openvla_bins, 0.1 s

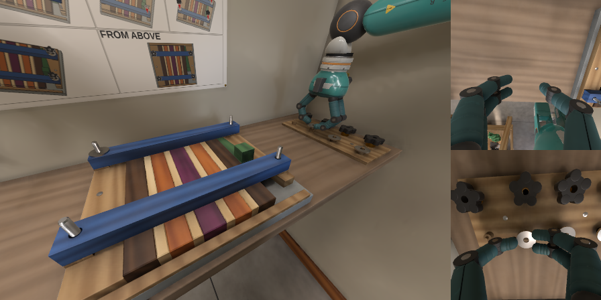R 259 -70 443, -1 83 55, 47 49 -73, 20, tips 0 -20 129, 12 16 130, -12 16 130. L -351 42 81, 0 83 56, 89 -26 38, 44, tips 0 31 145, 12 -30 147, -12 -30 146. Base. Head -22 33. Camera 211, 0 -84 -55

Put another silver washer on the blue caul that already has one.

121 121 121 128 128 128 9 128 128 128 128 128 128 128 128 128 128 128 128 128 128 128 89 128 128 128 128 128 128 128 128 128 128 128 128 128 128
